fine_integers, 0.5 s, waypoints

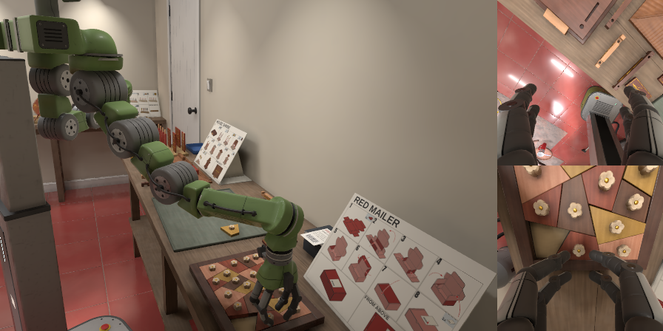R 231 -754 57, 0 0 -100, 96 -30 0, 27, tips 19 -22 147, 18 21 146, -18 21 146, -18 -22 146. L 459 460 210, -1 0 -100, 34 -94 0, 126, tips 18 74 147, 18 -74 147, -18 -74 147, -18 74 147. Base. Camera -303 -1172 640, 68 67 -30, 71 -70 4
23134,-75356,5719,25268,18631,-14,2733,1856,-2185,14662,1842,2148,14633,-1842,2143,14629,-1842,-2162,14639,45928,46047,21038,-30934,-5378,75,12610,1842,7400,14658,1842,-7407,14654,-1842,-7407,14654,-1842,7407,14654,0,0,0

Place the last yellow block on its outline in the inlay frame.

33227,-58471,7444,24544,19633,2,3082,1856,-2381,14662,1842,2345,14633,-1842,2339,14626,-1842,-2358,14636,45944,46127,20988,-30950,-5380,72,12610,1842,7402,14657,1842,-7410,14652,-1842,-7410,14652,-1842,7409,14653,-8,-12,-2
